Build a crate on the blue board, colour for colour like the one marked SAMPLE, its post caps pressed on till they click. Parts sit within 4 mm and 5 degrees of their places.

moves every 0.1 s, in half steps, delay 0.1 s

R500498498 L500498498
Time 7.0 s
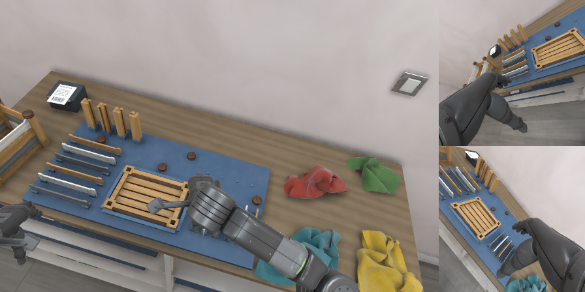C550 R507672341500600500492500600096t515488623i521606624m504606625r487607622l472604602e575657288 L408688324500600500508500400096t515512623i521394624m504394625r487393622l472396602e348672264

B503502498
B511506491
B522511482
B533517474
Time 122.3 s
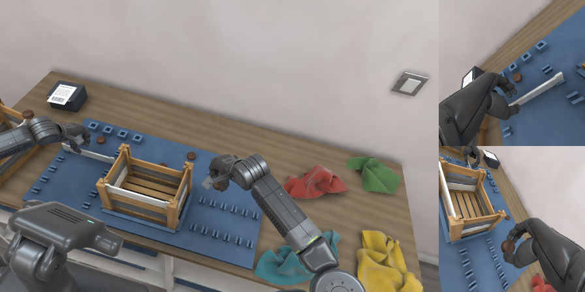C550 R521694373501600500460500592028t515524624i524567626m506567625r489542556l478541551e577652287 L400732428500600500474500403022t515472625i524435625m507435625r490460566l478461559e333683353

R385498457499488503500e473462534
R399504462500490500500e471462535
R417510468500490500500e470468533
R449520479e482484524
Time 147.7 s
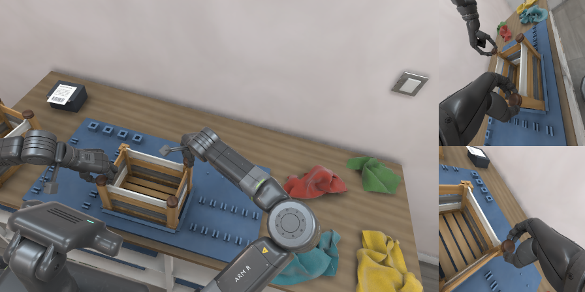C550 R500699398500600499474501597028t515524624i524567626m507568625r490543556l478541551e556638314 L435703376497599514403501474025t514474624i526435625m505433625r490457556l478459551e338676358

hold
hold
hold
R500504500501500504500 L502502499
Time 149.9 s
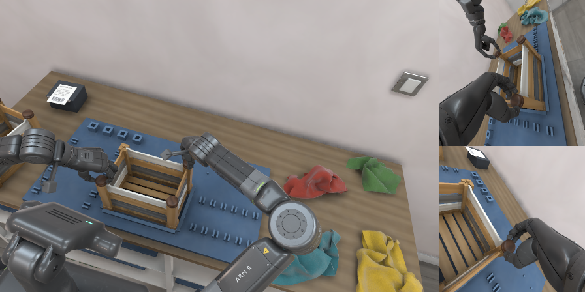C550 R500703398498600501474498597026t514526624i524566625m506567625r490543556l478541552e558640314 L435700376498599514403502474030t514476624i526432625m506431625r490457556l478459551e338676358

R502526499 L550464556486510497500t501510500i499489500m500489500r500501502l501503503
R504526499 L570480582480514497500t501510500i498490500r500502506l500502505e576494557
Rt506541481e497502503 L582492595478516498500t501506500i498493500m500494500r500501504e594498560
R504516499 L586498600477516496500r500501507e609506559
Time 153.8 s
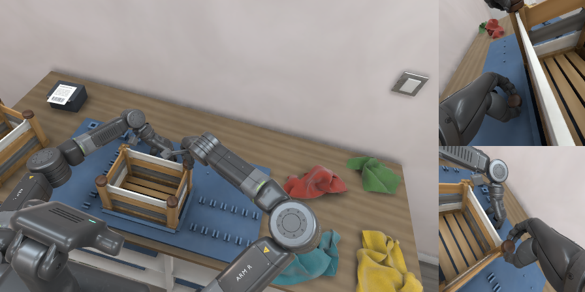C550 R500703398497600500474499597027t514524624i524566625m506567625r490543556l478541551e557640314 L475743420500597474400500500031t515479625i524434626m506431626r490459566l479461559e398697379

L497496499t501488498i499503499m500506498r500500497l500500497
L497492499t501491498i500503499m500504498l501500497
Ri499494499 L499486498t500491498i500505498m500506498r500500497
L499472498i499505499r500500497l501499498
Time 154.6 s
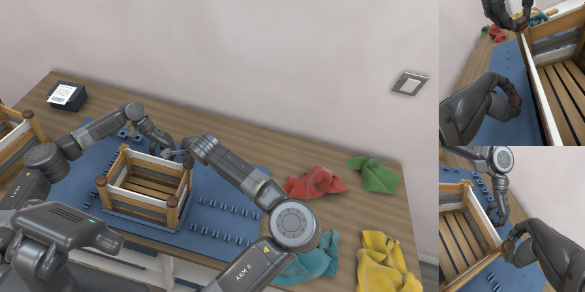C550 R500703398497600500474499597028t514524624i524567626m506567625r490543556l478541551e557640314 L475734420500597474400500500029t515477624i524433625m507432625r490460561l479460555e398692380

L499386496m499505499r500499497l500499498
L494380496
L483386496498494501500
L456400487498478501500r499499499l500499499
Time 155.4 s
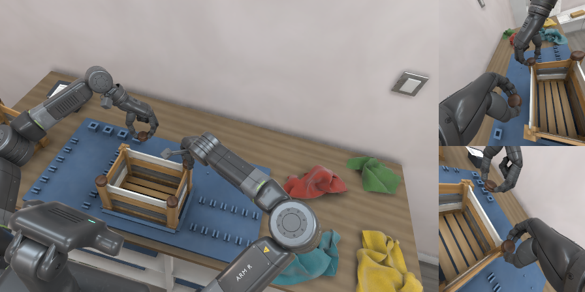C550 R500703398497600500474499597028t514524624i524567626m506567625r490543556l478541551e557640314 L458694416507597475404500472029t515476624i524434625m506432626r490458556l478458551e378673378

L425512478497464499500
L458522486497478499500
L483524494
L497518497499498503500
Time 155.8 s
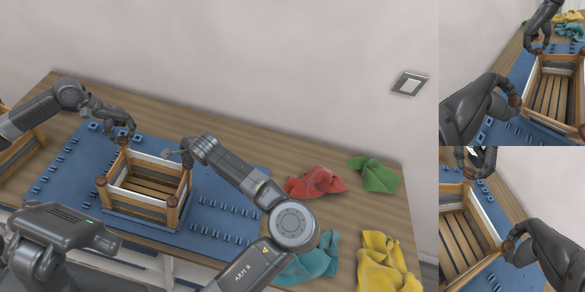C550 R500703398497600500474499597028t514524624i524567626m506567625r490543556l478541551e557640314 L445697413513596477413500450028t515476625i524433625m506432626r490457556l478458551e357677371

hold
hold
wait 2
L499498498502500499500
L501498497
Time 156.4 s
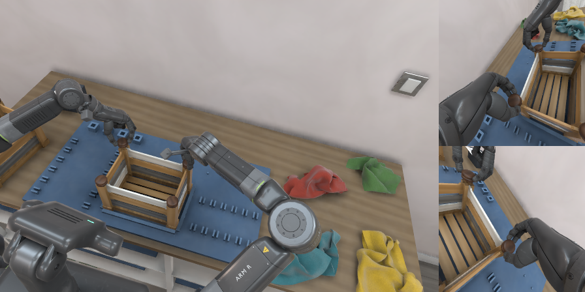C550 R500703398497600500474499597028t514524624i524567626m506567625r490543556l478541551e557640314 L444699413512597477413499450028t515476625i524433625m506432626r490457556l478458551e356677371

L502496499
hold
hold
Rt500512498i499495499m500495499 L501500497
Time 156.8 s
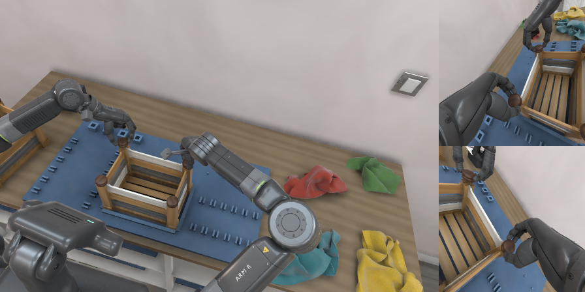C550 R500703398497600500474499597028t514524624i524567626m506567625r490543556l478541551e557640314 L445699413513597478413500450028t515476625i524433625m506432626r490457556l478458551e356678371

Rt500506499i500497499m500498499 L500502496
R499498498t500499500i500501500m500500499 L500504496503500501500
Rm500501500 L499506498
R501494497t500498500i500502500m500502500 L499506498502500499500e495498498
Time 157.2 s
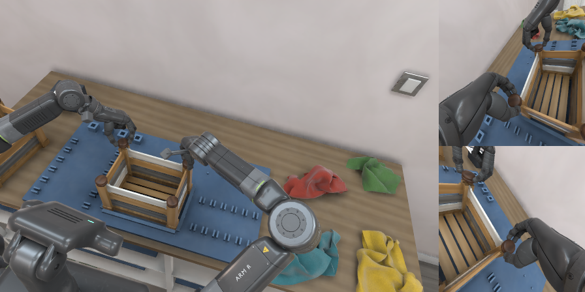C550 R500703398497600500474500597030t514523624i524567626m506568625r490543556l478541551e557640314 L445700413512597479413500450028t515476625i524433625m506432626r490457556l478458551e356678371

R503480497t500498500i500502500m500502500 L499506498
R507462495t500497500i500503500m500503500 L500506496
R525450488t501492500i500510500m500509500r500498503l500499501e512490476 L500506496t500488497
R547448477t501494500r500498506l501498505e523494461 L499506498
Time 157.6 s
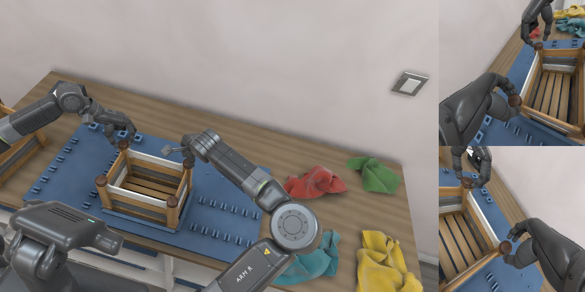C550 R501698397497600500474500597035t514520624i524570626m506571625r490543556l478541551e558639313 L445702413513597479413501450028t515476625i524433625m506432626r490457556l478458551e355678370

R575460467i499506500r500498506l501499504e541508445 L501502497
R596476461499500498500r500500503
R606482457r500500502l500500502
R606482457501500497500r500500502
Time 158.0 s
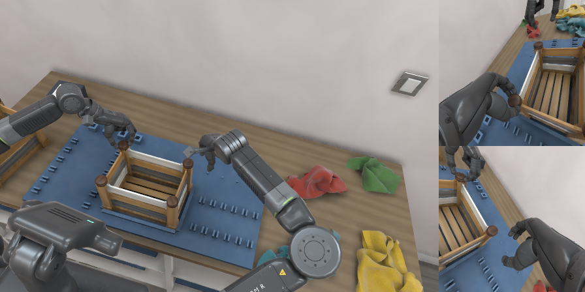C550 R518690391498600500474500597048t515515624i524578626m506578625r490540562l478540555e566641302 L445703413513597479413501450028t515476625i524434625m506432626r490457556l478458551e355678370

R604482458e539532435
R599484457499500498500r500500502l500500502e531528441
R588486462r500500502
R574486469499500498500r500500502
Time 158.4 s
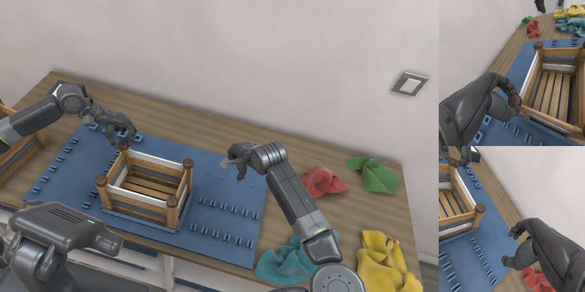C550 R540687382499600501474499597048t515515624i523578626m506578625r490540564l478540558e575648288 L445703412513597479413501450028t515476625i524434625m506432626r490457556l478458551e355678370

R553488477l501500501
R535492484499500498500
R516496492
Rl500499501
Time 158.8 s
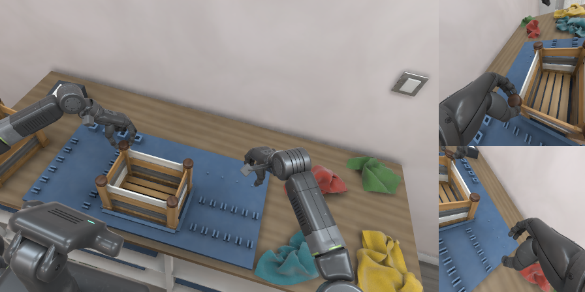C550 R550686378500600500474499597048t515515624i523578626m506578625r490540566l479540559e578653281 L445703412513597479413501450028t515476625i524434625m506432626r490457556l478458551e355678370

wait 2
Lt501484496i499507498m500509497
L497500499t502471490i498514496m500515494r500500501l500500501
L497504499t504458481i497521492m499522490
L499508498
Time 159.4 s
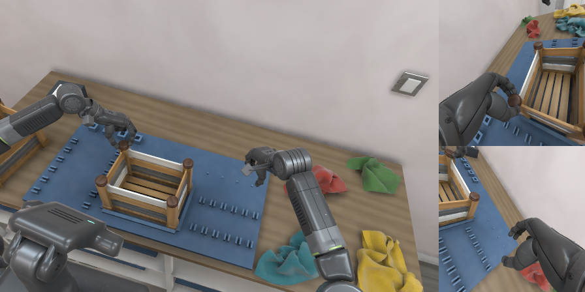C550 R550686378500600500474500597048t515515624i523578626m506578625r490540566l478539560e579654281 L445703413513597479413501450027t515475624i524434625m506432626r490457557l478458552e355678370

L499512498t504458481i496521492m499523490r500500499l500500499
L499516498
R500498500 L498520501
L498524501
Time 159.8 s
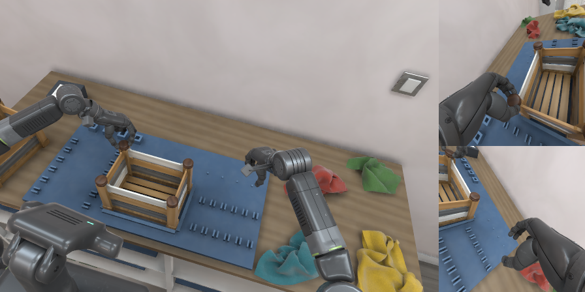C550 R550686377500600500474500597048t515515624i523578626m506578625r490540566l478539560e578653281 L445703412513597479413501450026t515474624i523434625m503433625r490458556l478458551e355679370

L498524501
hold
L498516501
L498506501
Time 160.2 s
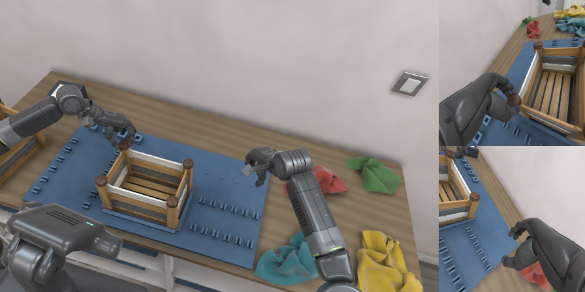C550 R550686377500600500474500597048t515515624i523578626m506578625r490540566l478539560e578653281 L445703412513597479413501450026t516474624i523434625m503433625r490458556l478458551e355679370

L500500500
L499494498
L497488499
L497484499t504461483i498520493m502520491r500499499
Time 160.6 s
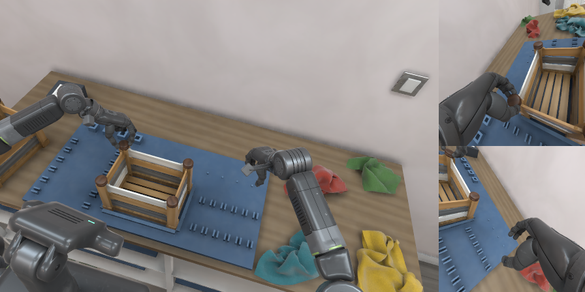C550 R551686378500600500474500597048t515515624i523578626m506578625r490540566l478539560e578654281 L445703413512597479413500450026t515474624i523434625m503433625r490458556l478458551e355678370

Lt503468488i499516495m502516493
L499494496t503469488i499515495
hold
hold
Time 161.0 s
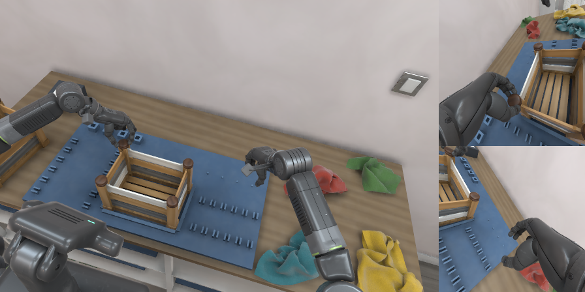C550 R551686378500600500474500597048t515515624i523578626m506578625r490540566l478539560e579654281 L445701412513597479413500450026t516475624i524435625m504433626r490457555l478458551e355678370

hold
hold
hold
L497498499
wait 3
L497502499
L497506499
L499508496
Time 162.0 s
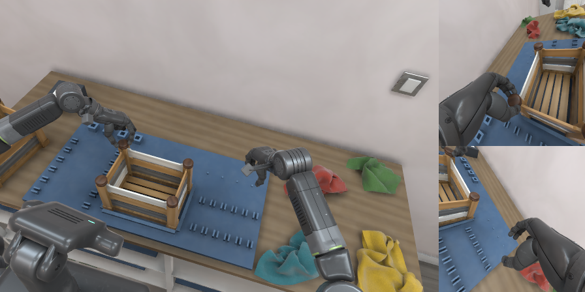C550 R551686378500600500474500597048t515515624i523578626m506578625r490540566l478539560e579654281 L445701413513597479413501450026t516475624i524435625m504433626r490457555l478458551e355678370

L499506496
L499504498
hold
Lt504465486i497517494m501518492
Lt505461483i497519493m501520491
